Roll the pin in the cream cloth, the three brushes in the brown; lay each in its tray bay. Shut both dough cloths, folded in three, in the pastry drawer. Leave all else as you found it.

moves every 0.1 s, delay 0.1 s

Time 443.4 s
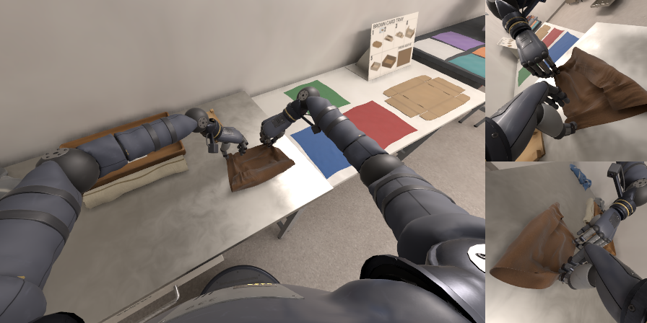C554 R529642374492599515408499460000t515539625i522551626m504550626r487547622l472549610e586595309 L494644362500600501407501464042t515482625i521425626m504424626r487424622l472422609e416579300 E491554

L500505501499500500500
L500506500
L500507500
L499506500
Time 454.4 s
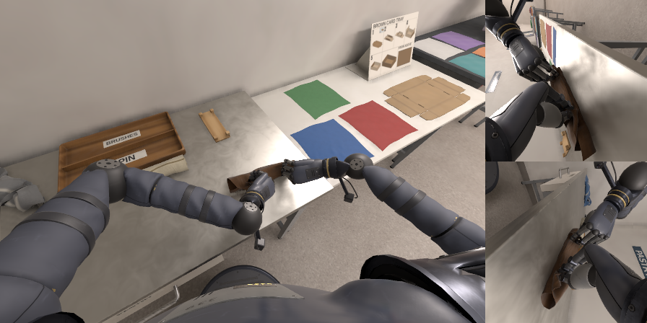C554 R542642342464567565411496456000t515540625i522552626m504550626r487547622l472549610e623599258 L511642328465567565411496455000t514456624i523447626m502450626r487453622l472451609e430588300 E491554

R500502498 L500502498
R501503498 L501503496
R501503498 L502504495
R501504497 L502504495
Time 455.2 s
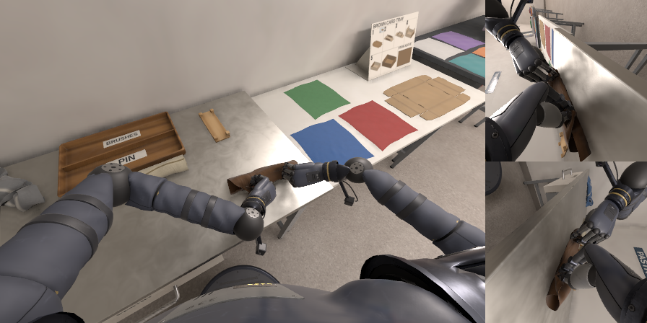C554 R543645340465567566411497456000t515540625i522552626m504550626r487547622l472549610e623599257 L512645325464567565411496455000t514456624i523447626m502450626r487453622l472451609e431591299 E491554

hold
hold
R502500499m500492496 L499499498t504473487
R504500499t502521491i498490496m500499498r500506501l499506501 L498499497t503484492i497508496m502503497r500494501l499494501
R504500499t501499498i499507500m500513501r498520502l498515501 L498500496t502505499i498494499m501489499r499485501l498487501
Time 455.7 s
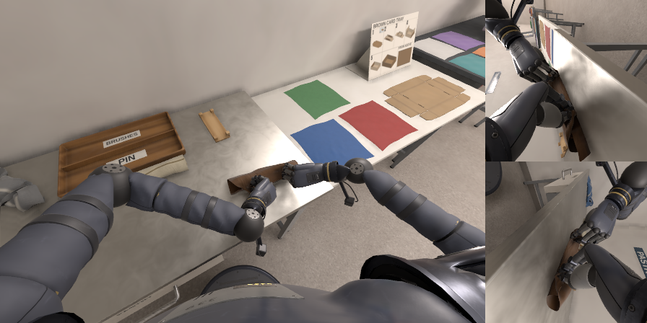C554 R543645340465567566410497456000t515540625i522552626m504550625r487547622l472549610e623599256 L512645324465567565411496455000t514456624i523447626m502450626r487453622l472451609e431591299 E491554

R504499499t500483499i499517500m500519500r499521500l499522500 L498500496t501521501i499484500m501482500r499478500l500476500
R505499499t501478500i499518499m500516500r500518499l501518499 L498499496t501525502i499482499m501481499r500484499
R505499500m500512499r502509498 L498499496r501493499
R504500500t500493500m500506500r501505499l501505499 L498500495t500507500i499494499r501494500l501496499
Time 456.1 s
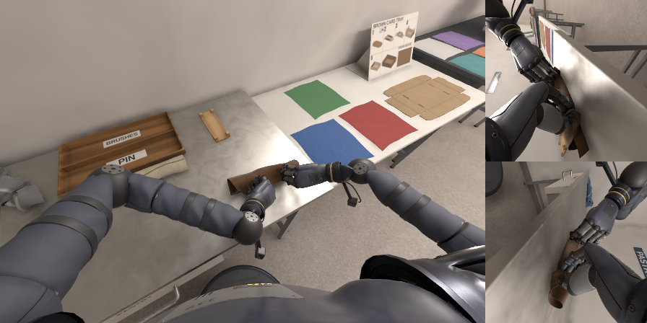C554 R545645339465567566411497455023t515528624i521566626m504567625r486568622l471570610e624598255 L512645323465567565411496455024t515472624i522433626m504433626r486433622l472430610e431591299 E491554

R504500499 L497500495i500499500m500499500
R504500499 L497500496r500496500
R504499499 L498499497l500499500
L499499498
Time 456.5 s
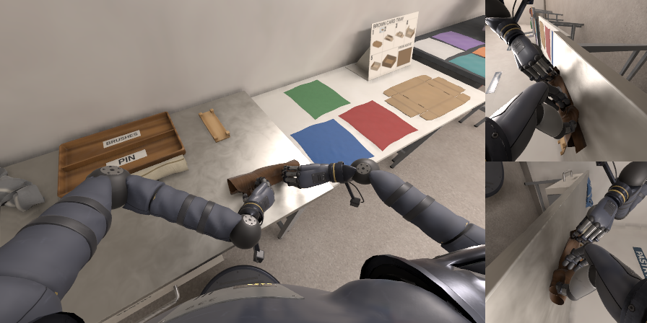C554 R547645339465567566411497456036t515521624i521572626m504572625r487573621l472575609e625597255 L511645321465567565411496455036t515479624i521427625m504428625r487428622l472426609e430592298 E491554

R501500500
hold
hold
hold
R506491497497500499500t500492500i500508500m500508500r500509500l501507500 L501492494498500498500t500508500i500491500m500491500r500491500l501494500
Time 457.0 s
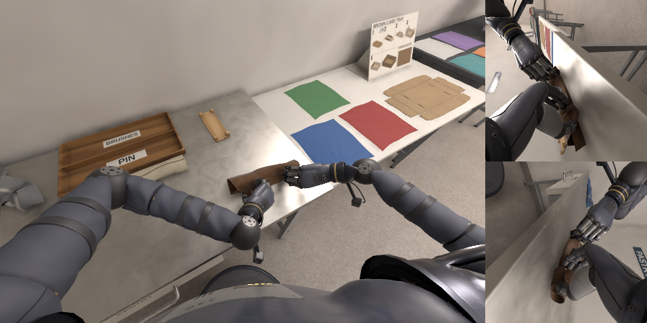C554 R548645339465567566410497456036t515521624i521572626m504572625r487573621l472575609e625597254 L510644320464567565411496455036t515479624i521428626m504428625r487427622l472425609e430592298 E491554

R512483495494500498500t500484500i500517500m500516500r500514501l501514500 L501484488496499496500t500517500i500483500m500484500r500483500l501486500e497496501
R514478494491500496500t500485500m500515500r500514500l501513500 L499478485494497493500m500485500r500487500e493495501
R513477495489502495500t500490500r500509500 L495477484492496491500m500491500r500491500e489496499
R507482497489505497500 L490481488493493490500l500498500
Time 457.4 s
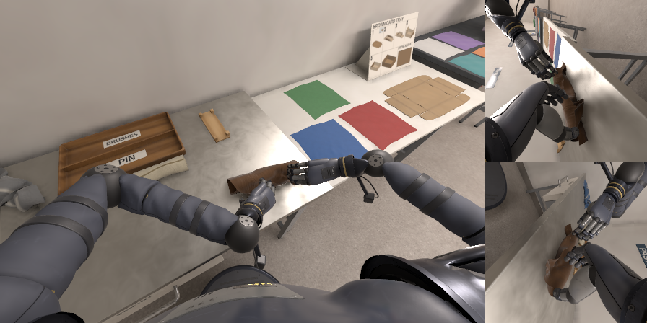C554 R553638337468575559410496456066t515507624i521588626m504588625r487587622l473589609e629589256 L510638315469574559412500453067t515494624i521412626m504413625r487413622l473412609e428591299 E491554

R502488500489508499500l499502499 L486486492495490490500l500498500
R499491501489510500500 L484490493495490491500l499498499
R499492501489511500500 L483491493495490491500
R498493502490510500500l500501500 L482492493495489490500
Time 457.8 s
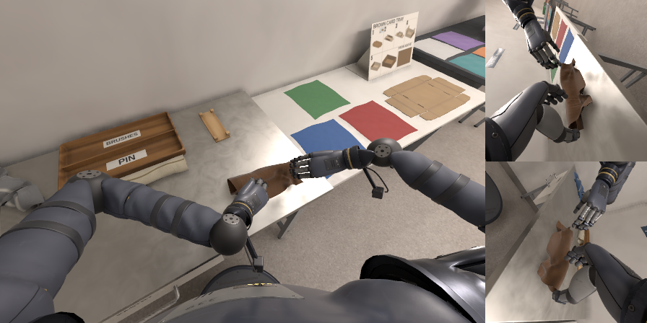C554 R555633336477584548405491469070t515504624i521589626m504589625r487589622l472591608e632582259 L505632311473583548420508441070t515496624i521411626m504411625r487410622l473411609e421592296 E491554

R498494502490510500500 L480492493495489490500
R497494502489510500500 L477493494496490491500
R497494502489510500500 L476493494496490491500e473499486
R496495502489510500500 L474494495495490490500
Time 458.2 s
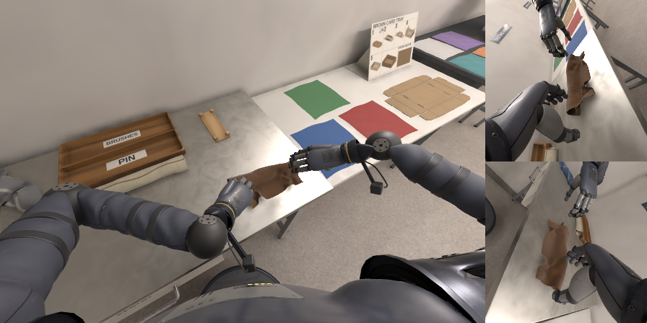C554 R554630337483591537402488486070t515504624i521589626m504589625r487589622l472592608e632580262 L495629307479590538432515428070t515496624i521411626m504411625r487410622l473412610e411594289 E491554

R496496502490510500500 L472495495495489490500
R496496503490511500500 L470496496495489490500
R495497503490510500500 L474497498496491492500
R497498502494506500500 L485499499
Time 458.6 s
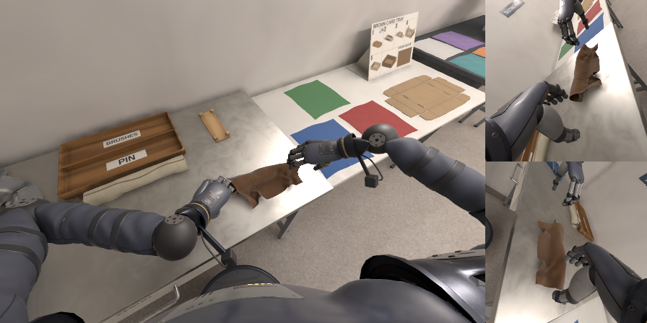C554 R553629337488596524401487504070t515504624i521589626m504589625r487589622l472591608e631581266 L483627305488595529447518417070t515496624i521411626m504411625r487410622l473412610e397593280 E491554

R499500501 L496500501499499499500
L501500501
hold
hold
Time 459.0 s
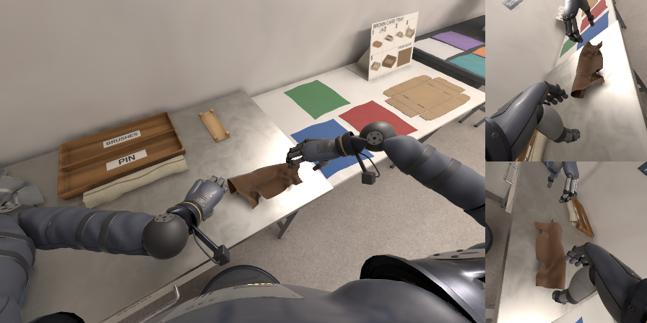C554 R552629337489597521401487508070t515504624i521589626m504589625r487589622l472591608e630582267 L481627305490596527449518416070t515496624i521411626m504411625r487410622l473412610e392592276 E491554

hold
hold
hold
R500500499
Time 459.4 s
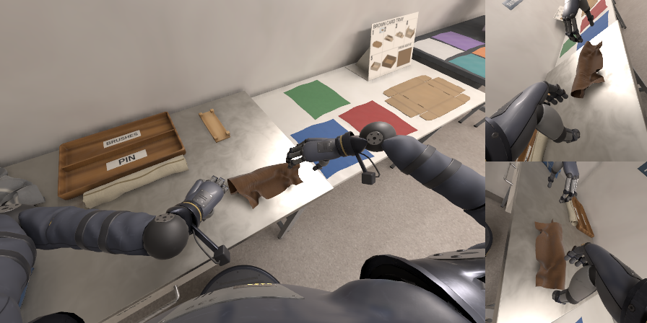C554 R552629338489597521401487508070t515504624i521589626m504589625r487589622l472591608e631582267 L481627305490596527449518416070t515496624i521411626m504411625r487410622l473412610e393592276 E491554

hold
hold
hold
R496499501498503500500t500503500m500499500r500499500l500498501 L497500503500499499500t500499500i500501500m500501500r500501500l500497499
R492500502497506500500t500509500i500497500m500498500 L493500508500497497500e491493496
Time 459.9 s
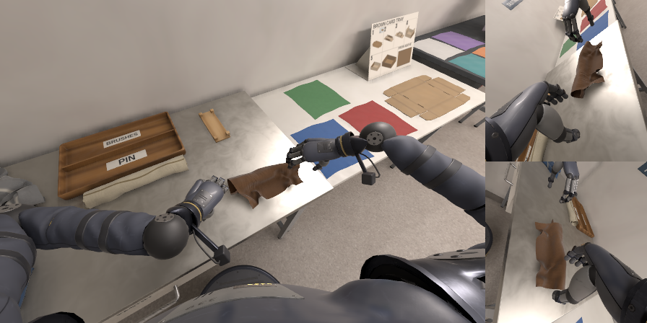C554 R552629337489597521401487507070t515504624i521589626m504589625r487589622l472591608e631582267 L481627305490596527449518416070t515496624i521411626m504411625r487410622l473412610e393592276 E491554

R489501502496510499500t500503500i500499500m500499500l500499500 L489500512500496496500
R486501502495513499500t500499500i500499500m500499500 L485500514500496495500t500499500l499498499
R484500502494513499500 L483501514500495494500
R485500502494513499500 L482501514500495493500
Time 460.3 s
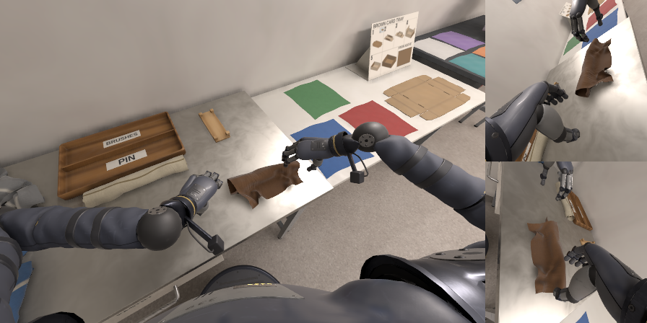C554 R547629338493598516403489522064t515508624i521587626m504588625r487588622l472589609e628585269 L477627310494596526455521413069t515495624i521412626m504412625r487411622l473411609e387588273 E491554

R485501503494514499500 L481501514499495494500
R485502503494514499500 L480501514499495494500
R486502502494514499500 L479501513500495494500
R487501502494514499500 L478501513500494494500
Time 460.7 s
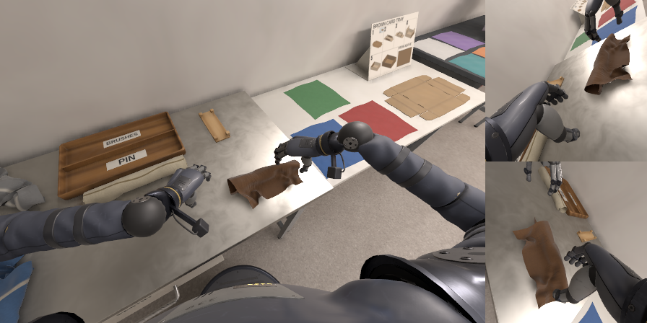C554 R541630339497600508410494543066t515506624i521587626m504587625r487588622l472590609e623591274 L469627316501597525464524410068t515495624i521412626m504412625r487411622l473413610e380584265 E491554

R487502502495514499500 L478502512500493495500
R488502502497513499500 L477502512501492496500
R488503501498511499500 L476502512502489498500e494495490
R488503501499510500500 L476501511503486500500e497498494
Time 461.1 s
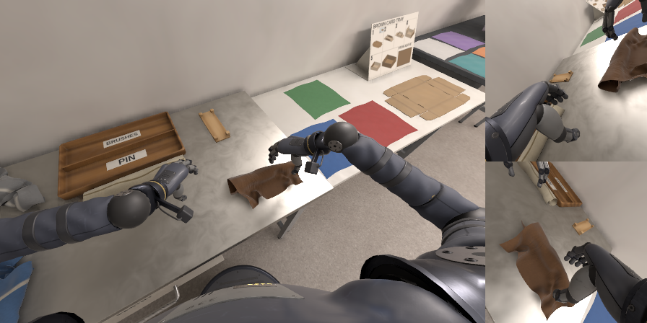C554 R536630340499600501421499561066t515506624i521587626m504587625r487588622l472590609e618597278 L459628321506596526476527407068t515495624i521412626m504412625r487411622l473413610e374581257 E491554

R488503501500511500500 L474502509503485500500e498500493
R489504501500511500500 L472503508503485500500
R489504501500510500500 L470503508503485501500
R489504501500510500500 L469502507503485501500
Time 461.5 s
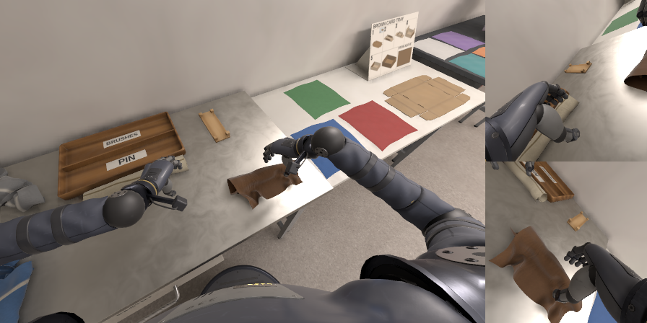C554 R530632340499600500432500573066t515506624i521587626m504587625r487588622l472590609e612603279 L447629326500595531497531405068t515495624i521412626m504412625r487411622l473413610e373580253 E491554

R489505501500510500500 L468502506503485501500
R490506501501511500500 L466502506503485501500
R490506500501511500500 L464503505503486501500
R490505500500510500500 L463503505503486500500e495494490
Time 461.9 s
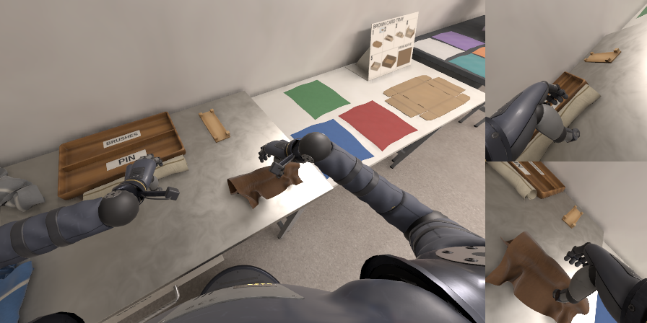C554 R526634341499600500444500583066t515506624i521587626m504587625r487588622l472590609e605608280 L433630329492594534518535408068t515495624i521412626m504412625r487411622l473413610e371580249 E491554

R490506501500510500500 L462503504504485500500e496493493
R491506501500510500500 L463503504503485501500
R493505500500508500500 L469502503502488501500
R496504500500506500500 L477502502502492500500
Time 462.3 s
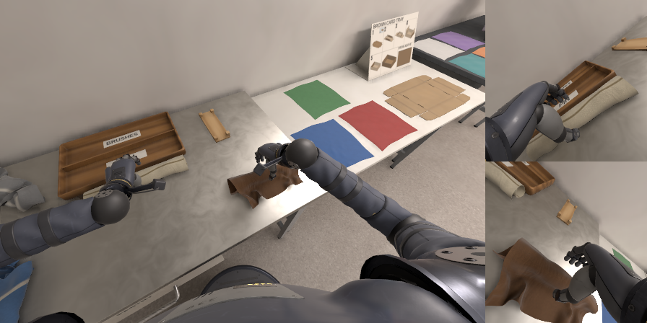C554 R521637341499600500458500591066t515506624i521587626m504587625r487588622l472590609e598613280 L416631331483592536537540416068t515495624i521412626m504412625r487411622l473413610e370577246 E491554

R498502500 L488501500501496500500
hold
L501500500
hold
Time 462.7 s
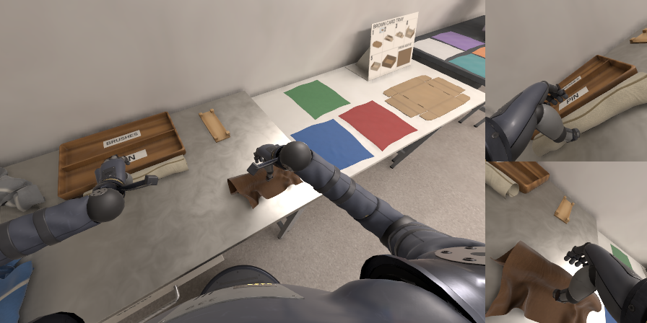C554 R520638341499600500463500593066t515506624i521587626m504587625r487588622l472590609e596615280 L409632331481591536544541420068t515495624i521412626m504412625r487411622l473413610e369576244 E491554

hold
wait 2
R501500500
hold
hold
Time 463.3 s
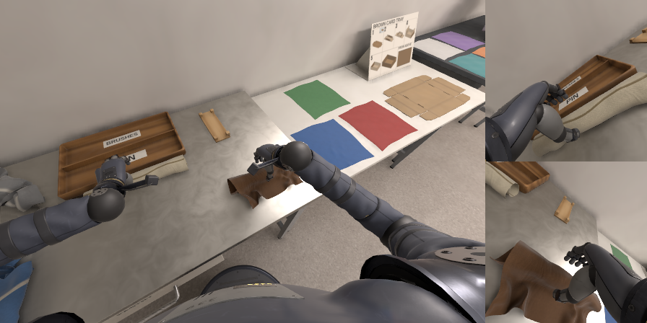C554 R520638341499600500463500593066t515506624i521587626m504587625r487588622l472590609e596615280 L409632331481591536544541420068t515495624i521412626m504412625r487411622l473413610e369576244 E491554

hold
R500501500 L500501501t500497500r500503500l499499499
R500502500 L500503502t500489500i500505500m500503500
R500504500 L500505502t500496500i500501500m500501500
R499505500500501499500 L500507503t500489500i500506500m500504500
R499505500 L500508503t500504500i500501500m500501500
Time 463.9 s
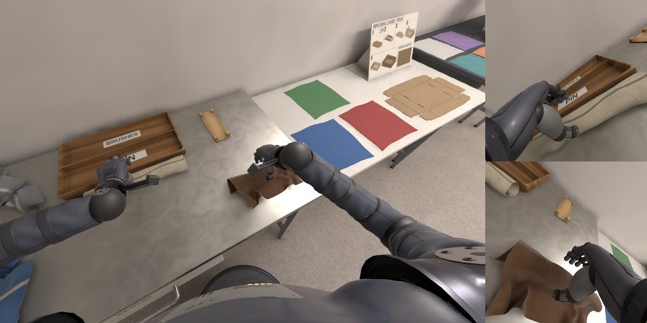C554 R520639341499600500463500593066t515506624i521587626m504587625r487588622l472590609e596615279 L409633332481591536544541420059t515488624i521415626m504413625r487414622l473415610e369577244 E491554

R500504501500500500500 L500508503i500500499m500501500
R500505500 L500507503i500498500
R500505500 L500507503
R500506500 L500507503
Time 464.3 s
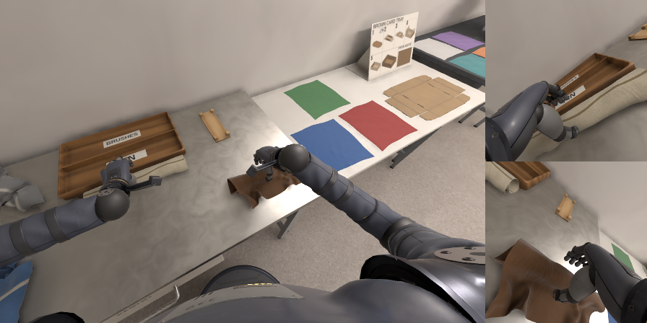C554 R520641341500600500463500593066t515506624i521587626m504587625r487588622l472590609e596616279 L409636334481591536544541420061t515491624i521415625m504415625r487414622l473416610e370579245 E491554

R500506500 L499507503
R500506500 L498507503
R500506500 L499507502
R500506500 L499508502
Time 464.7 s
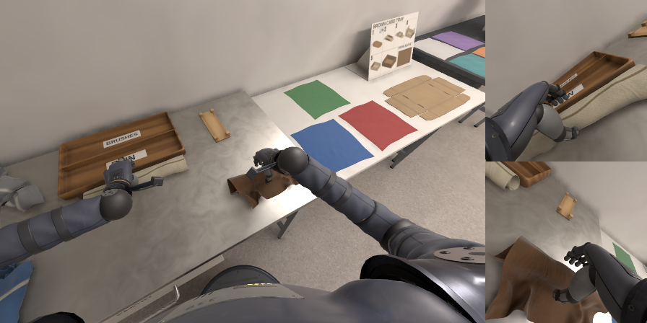C554 R520644341500600500463500593066t515506624i521587626m504587625r487588622l472590609e596616278 L409640335481591536544541420062t515492624i521415626m504415625r487414622l473416610e371581246 E491554

R501506500 L499508503
R500506500 L499507503
R500506500500500499500 L499507502
R500505500 L499506501
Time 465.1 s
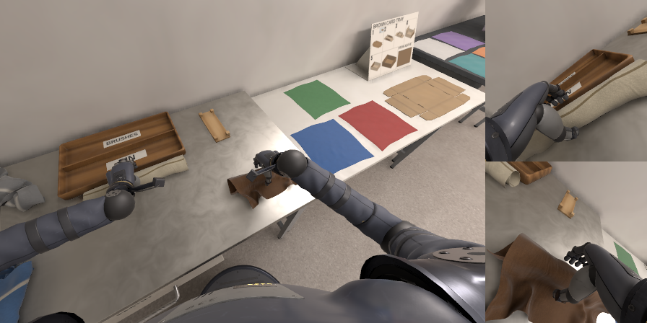C554 R520646341500600500463500593066t515506624i521587626m504587625r487588622l472590609e596617276 L408643336481591536544541420062t515492624i521415626m504415625r487414622l473416610e372582247 E491554

R500504500 L499504501
hold
R500501500
hold
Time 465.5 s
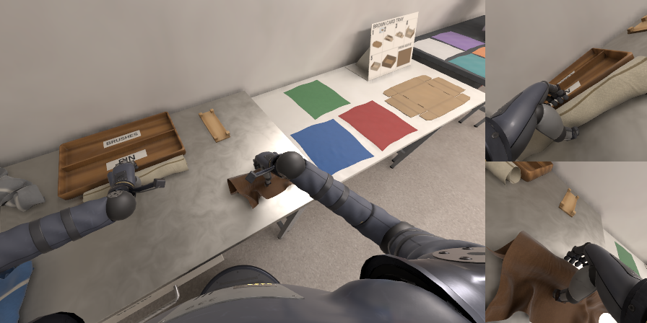C554 R520648341501600500463500593066t515506624i521587626m504587625r487588622l472590609e595617276 L408645337481591536543541420062t515492624i521414626m504415625r487414622l473416610e372583247 E491554

Li500501500
R500500500 Lt500495500i500504500m500504500r500504500l499498499
Lt500494500i500505500m500505500r500505500l499499499
Lm500505500r500505500l499498499
Lt500495500m500505500r500505500l500497498
Lt500496500i500505500m500505500r500505500
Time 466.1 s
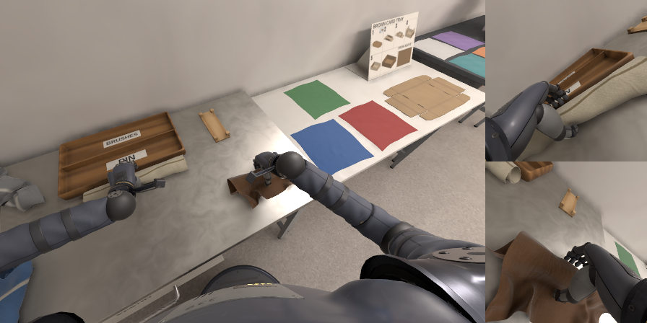C554 R520648341501600500463500593066t515506624i521587626m504587625r487588622l472590609e595617276 L408645337481591536543541420055t515487624i521415625m504419625r487418622l473418611e372583247 E491554

Lt500496500m500505500r500505500l499497498
Lt500496500i499500500m500505500r500506500l499492498
Lt500496500i499500500m500505500r500506500
Lm500505500r500506500
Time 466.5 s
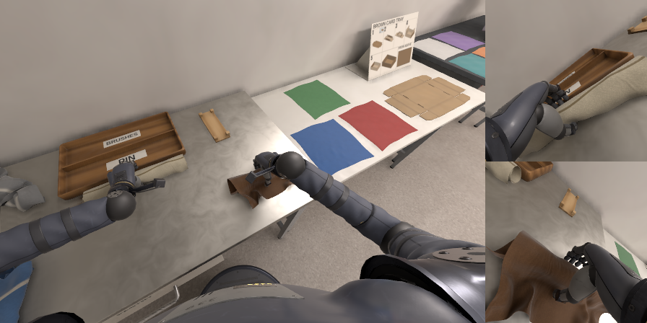C554 R520648341501600500463500593066t515506624i521587626m504587625r487588622l472590609e595617276 L408645337481591536543541420047t515482624i521415625m504425625r487424622l473416611e372583247 E491554

Lt500496500m500506500r500506499
Li501500500m500506499r500507499
L500502500t499500500m500502499r500504499
Lt500488498i500506500m500504498r500499499
